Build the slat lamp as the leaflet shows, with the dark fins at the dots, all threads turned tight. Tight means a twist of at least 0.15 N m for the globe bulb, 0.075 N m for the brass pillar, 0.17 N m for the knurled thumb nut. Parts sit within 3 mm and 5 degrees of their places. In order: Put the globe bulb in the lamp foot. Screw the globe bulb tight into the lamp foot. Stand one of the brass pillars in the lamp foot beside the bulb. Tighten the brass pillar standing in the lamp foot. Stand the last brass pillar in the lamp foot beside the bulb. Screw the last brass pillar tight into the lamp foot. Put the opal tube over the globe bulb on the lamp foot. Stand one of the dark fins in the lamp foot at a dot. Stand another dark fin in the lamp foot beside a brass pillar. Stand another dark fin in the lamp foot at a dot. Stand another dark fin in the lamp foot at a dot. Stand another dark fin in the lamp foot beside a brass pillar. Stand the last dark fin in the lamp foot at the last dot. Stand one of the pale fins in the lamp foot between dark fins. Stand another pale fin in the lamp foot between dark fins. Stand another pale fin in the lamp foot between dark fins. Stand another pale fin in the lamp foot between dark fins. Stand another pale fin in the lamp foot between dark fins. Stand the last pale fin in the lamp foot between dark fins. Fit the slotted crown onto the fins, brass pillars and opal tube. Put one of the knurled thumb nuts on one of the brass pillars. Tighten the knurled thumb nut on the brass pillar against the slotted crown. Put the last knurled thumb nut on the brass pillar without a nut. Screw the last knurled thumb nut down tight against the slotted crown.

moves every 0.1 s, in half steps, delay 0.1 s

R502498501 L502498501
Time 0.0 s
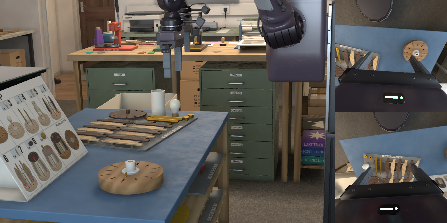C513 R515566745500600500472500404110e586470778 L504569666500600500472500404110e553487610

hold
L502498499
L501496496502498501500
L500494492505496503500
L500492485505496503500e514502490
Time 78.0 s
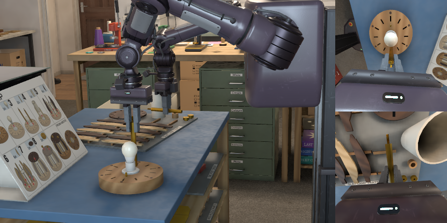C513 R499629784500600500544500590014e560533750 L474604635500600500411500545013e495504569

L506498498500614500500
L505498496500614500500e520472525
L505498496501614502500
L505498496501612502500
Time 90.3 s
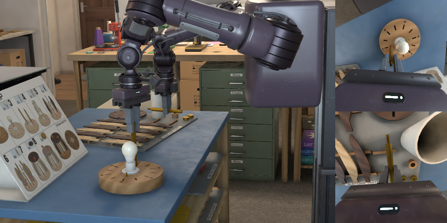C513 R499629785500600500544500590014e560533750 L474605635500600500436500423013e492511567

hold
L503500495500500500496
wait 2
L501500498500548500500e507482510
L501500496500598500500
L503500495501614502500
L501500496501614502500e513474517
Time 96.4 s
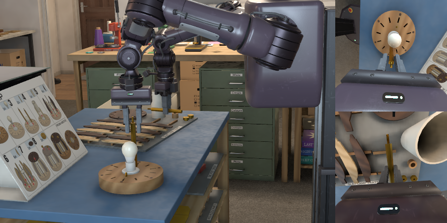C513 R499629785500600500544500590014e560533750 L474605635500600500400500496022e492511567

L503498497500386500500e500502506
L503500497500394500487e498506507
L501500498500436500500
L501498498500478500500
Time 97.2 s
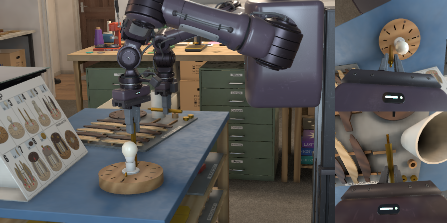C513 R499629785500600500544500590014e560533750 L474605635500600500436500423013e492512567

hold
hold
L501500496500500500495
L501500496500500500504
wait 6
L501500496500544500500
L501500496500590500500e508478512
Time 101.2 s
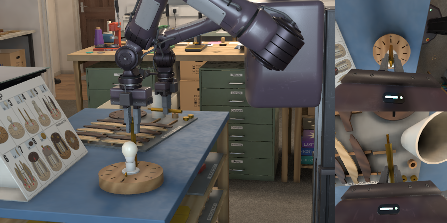C513 R499629784500600500544500590014e560533750 L474605635500600500591500459014e502493575

hold
L501498498
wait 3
L501498498500500500510
hold
hold
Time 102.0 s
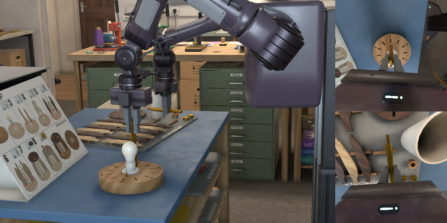C513 R499629785500600500544500590014e560533750 L474605635500600500590500456014e502493576

hold
hold
L503500497
hold
R501496489498496501500 L503496497
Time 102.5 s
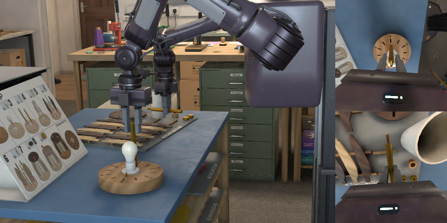C513 R499629785500600500544500590014e560533750 L473605635500600500590500456024e502493576

R498494478496492501500 L503490497
R491492455492484502500 L503476497
R485490429487472504500 L503462497
R482488409481464506500 L503454497500498500500
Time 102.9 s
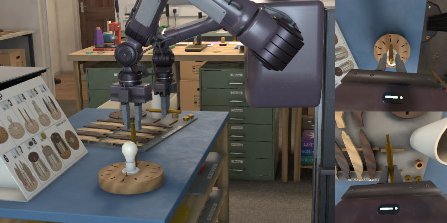C513 R497628778499600495535505593014e561533750 L474602635500600500590500456024e503492575

R478486398477460507500 L502450499499494498503
R475486395476458509500 L500458506502482493500
R475488393475456514500 L498470515502470487500
R475488393475456516500 L496482522503456480500
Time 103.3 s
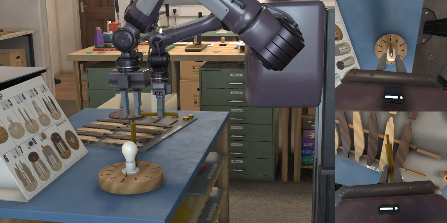C513 R492626756497597478504523597014e561533751 L473592637504600501594497466024e506488573

R475486395475458516500e482494495 L493490527504446478503
R475484395474460518500e482494497 L491496528503444474500
R475484393473462521500e482500497 L491500526502442472500
R477486394473462522500 L491502526503442474500
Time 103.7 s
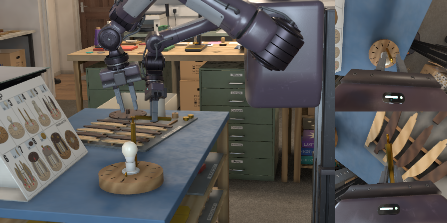C513 R486623732495591458470539587014e560532750 L471590643520598508598479505027e501495574

R477484394476462526500 L489502526503442474500
R475482393475464528500 L490504528502442472500
R475484393475466528500 L490506528502442472500
R475484393475470528500 L488506529503444474500
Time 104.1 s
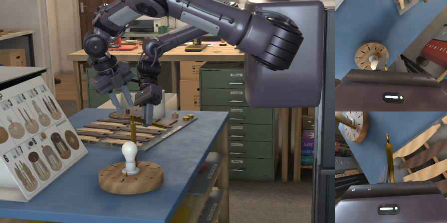C513 R480621709494580440439545566014e557534750 L468591650534591522579460546027e495505574

R475484393476470530500 L488506529500444473500
R475484395478472531500 L487508527500444473500
R476482397480476531500e467510489 L485510527500444473500
R480484410481480528500 L485510527498450473500
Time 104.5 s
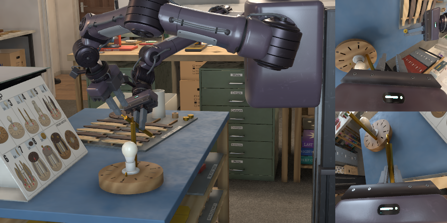C513 R474618686492567426418538542014e552537748 L465593657539583539542446573027e490517572

R483486428484484523500 L488508522499456475500
R490492453490490515500 L492506517499470484500
R495494474496496507500 L496502507499484490500
R500496487 L502498501501492496500
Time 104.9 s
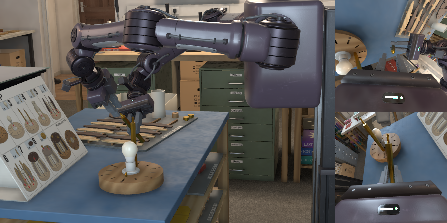C513 R471616672492558419409529530014e547539746 L461595661540578549511443581027e489526571

R503498495499500502500 L504498499
hold
hold
hold
hold
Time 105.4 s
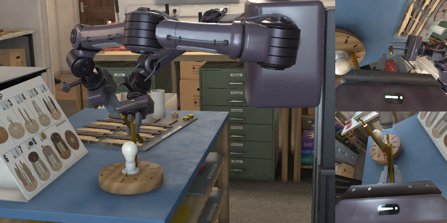C513 R471616672491557418409528529014e547539746 L461595662539577550509442581027e488527571

hold
R499498498
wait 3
L506504500
L510510505
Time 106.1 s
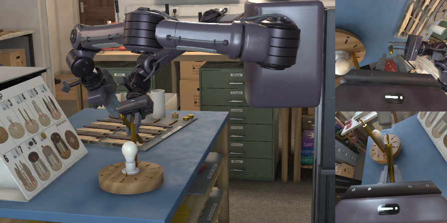C513 R471616672491557418409528529014e547539746 L461595662539577550509442581027e488527571

L517522514498500501500
L523534520
L526540524
L523536522
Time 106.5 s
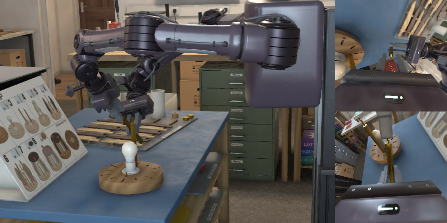C513 R471616672491557418409528529014e547539746 L464600665539577549509443582027e488530573

L517524514
L510512505500500500473
L506504500
hold
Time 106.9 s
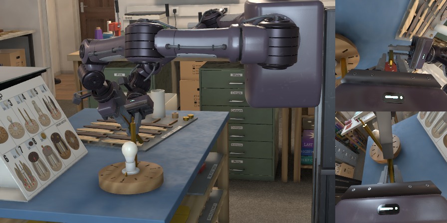C513 R471616672491557418409528529014e547539746 L467606669540578549509443582027e488534576

hold
hold
hold
hold
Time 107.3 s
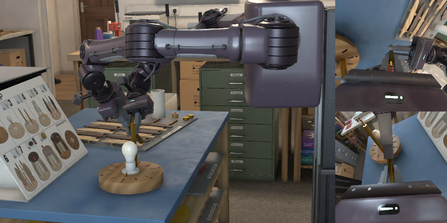C513 R471616672491557418409528529014e547539746 L467607669540578549509443582013e488534576

hold
R504498499500500500513
hold
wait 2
R501498498
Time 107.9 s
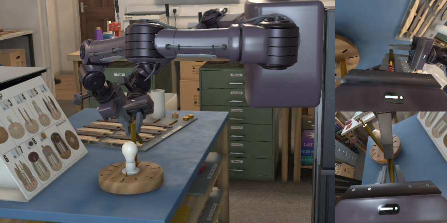C513 R471616672491557418409528529027e547539746 L467607669540578549509444582013e488534576

hold
hold
R502496501
R504492507 L503496495500498500500
R505484517 L500492487498488499500
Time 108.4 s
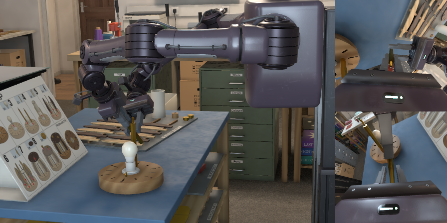C513 R471615672491557418409528529027e547539746 L467607669539578549509444582013e488534576

R505478526 L498486478493476496500
R505478524 L493478462485456492500
R505484517 L490472451478440490500
R505490509 L490472447477430486500
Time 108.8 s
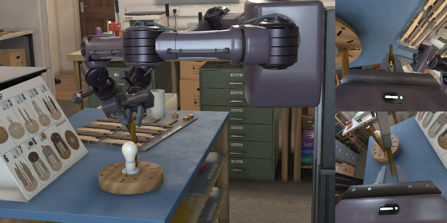C513 R471612678491557418409528529027e550537747 L466603664529581551484452586013e488535567

L493472448477426486500
R502498501 L494476450477422486500e505494455
L494480452477420486500
L496482451477420486500
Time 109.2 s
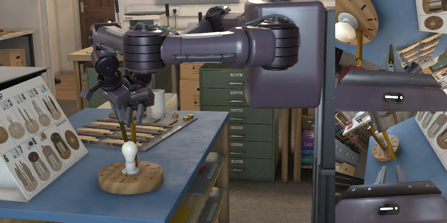C513 R472611679491557418409528529027e550537747 L463598652509588547433470568013e489535553

R501498498 L498486451477420486500e503468495
L496490445477420486500e506436498
L494492437477420486500e509422503
L492494431479422485500e512432505
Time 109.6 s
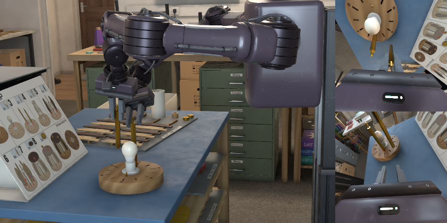C513 R471611679491557418409528529027e550537747 L462596641494595531403487520013e490527550

L494492429481424487500e514436506
L499496427481424487500e516442504
L506498429483424486500e515450508
L519502438487422485500e514458506
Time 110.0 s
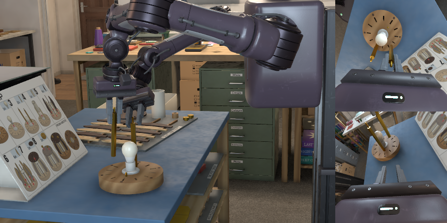C513 R471611679491557418409528529027e550537747 L461595626492599512407496463013e493513550

L529508450490424486500e510472505
L534514465490436488500e502494506
L532518480493452492500e498504507
L520516490498472494500e500498506
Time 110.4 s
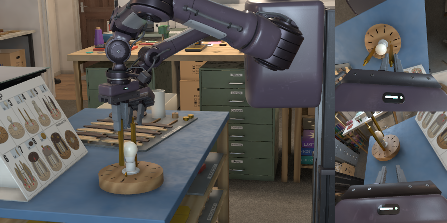C513 R472611679491557418409528529027e550537747 L467598616498600501438499421013e496507550

L509510495499488498500e500494508
L505504496e499498504
Le497502505
hold
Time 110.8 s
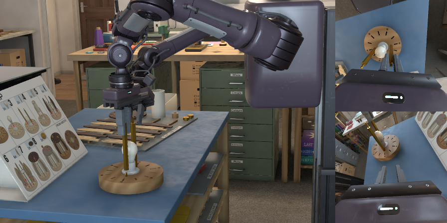C513 R471611679491557418409528529027e550537747 L469600616500600500446500416013e496506550

hold
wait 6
L499500498
L498502501
L500504500
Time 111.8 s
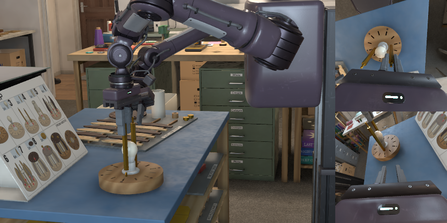C513 R471611679491557418409528529027e550537747 L468600616500600500446500416013e496506550

L501506498
L503508497
L503508497
L503508497
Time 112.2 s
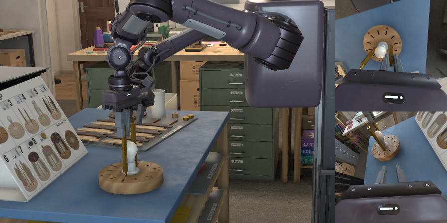C513 R471611679491557418409528529027e550537747 L468602616500600500446500416013e495507551

L501508498
L501508498
L501506498
hold
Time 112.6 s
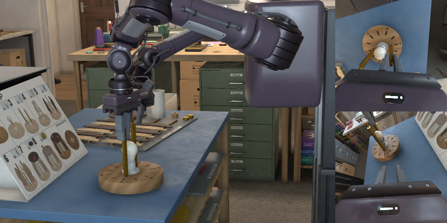C513 R471611679491557418409528529027e550537747 L468604616500600500446500416013e494508551

L501504498
hold
L501498498
hold
hold
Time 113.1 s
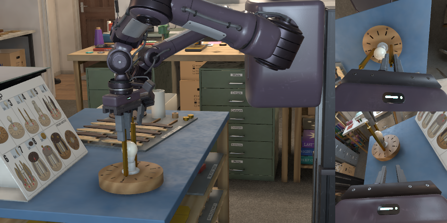C513 R472611679491557418409528529027e550537747 L468604616500600500446500416013e494508551

hold
hold
hold
L502498499500548500500
L504498499500596500500
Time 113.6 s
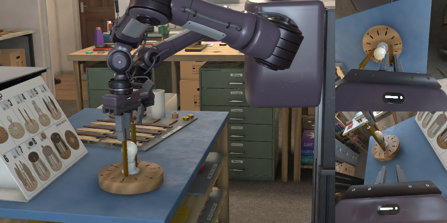C513 R471611679491557418409528529027e550537747 L468604616500600500441500419013e494508551

L504498499500610500500e508476514
L504500499500612500500
L504500499500614500500e509474518
L504500499500614500500
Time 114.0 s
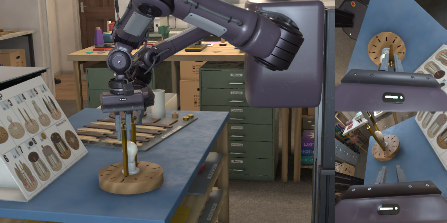C513 R472611679491557418409528529027e550537747 L468604616500600500400500491013e496504553

L503500497500612500500e510474520
L503500497500612500500e506484513
L503500497500614500500
L503500497500614500500e499502502
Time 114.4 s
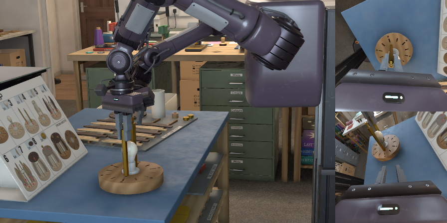C513 R472611679491557418409528529027e550537747 L469604616500600500429500570013e498498556

L503500497500614500500
L503500497500612500500e498504501
L503500497501612502500e494512495
L503500497500612500500
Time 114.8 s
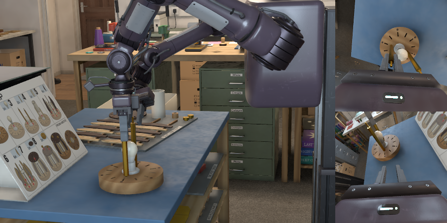C513 R471611679491557418409528529027e550537747 L469605616500600500508500600013e499498556

L503500497500614500500e497504503
L503500497500614500500e496508499
L501500498500614500500e497504503
L501500498500614500500e497504503
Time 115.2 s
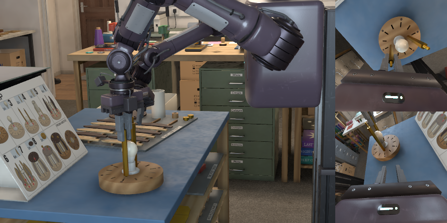C513 R471611679491557418409528529027e550537747 L469605616500600500582500558013e499498556

L501500498500612500500
L501500498500612500500e497504503
L501500498500614500500
L501500498500614500500e497504503
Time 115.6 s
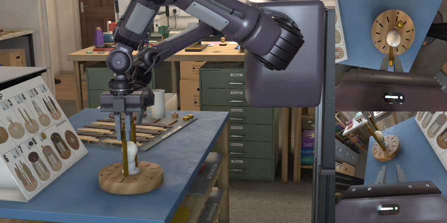C513 R471611679491557418409528529027e550537747 L468605615500600500597500475013e499498556

L501500498500614500500
L501502498500606500510
L501502498500564500509
L501502498500522500500
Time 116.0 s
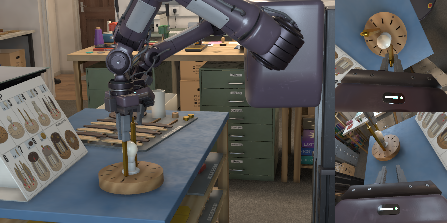C513 R472611679491557418409528529027e550537747 L468605616500600500549500413013e500496557

L501500498
hold
hold
hold
hold
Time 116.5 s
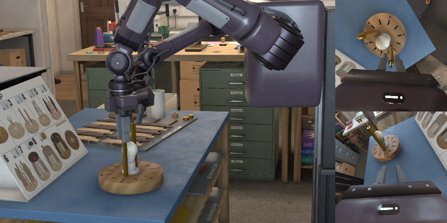C513 R471611679491557418409528529027e550537747 L468605616500600500546500411022e500495558

L501498498500450500500
L501498498500402500500
L501500498500388500500
L503500497500388500500
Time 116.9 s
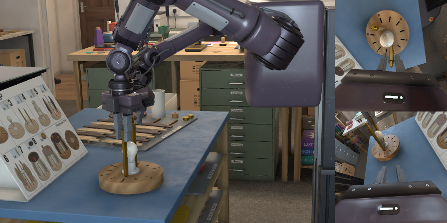C513 R472611679491557418409528529027e550537747 L468605616500600500581500442022e499498556

L504498499500386500500
L504498499500386500500
L501498498501388502500e491524492
L501498498501388502500
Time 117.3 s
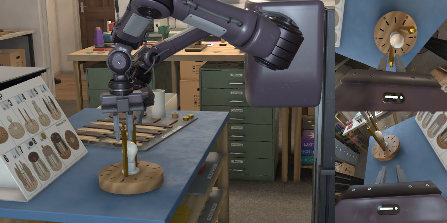C513 R471611679491557418409528529027e550537747 L468605616500600500597500525022e496505553

L504498499500386500500
L503498497502386499500
L501500498500388500500e492522494
L503500497500388500500e498502507
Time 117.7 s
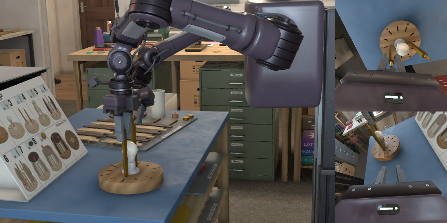C513 R471611679491557418409528529027e550537747 L468605616500600500543500590022e494510550

L502500499500386500500
L502498499500386500500e499498504
L501498498500386500500e499496504
L503498497500388500500e499498504
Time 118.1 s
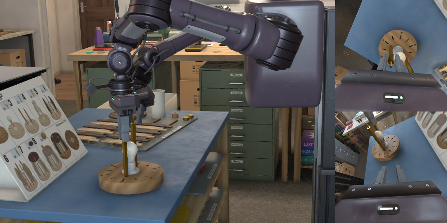C513 R471611679491557418409528529027e550537747 L468604616500600500458500591022e494511550

L503500497500388500500e499502504
L501500498500386500500e499500504
L501498498500386500500e499500504
L501498498500386500500e497506503
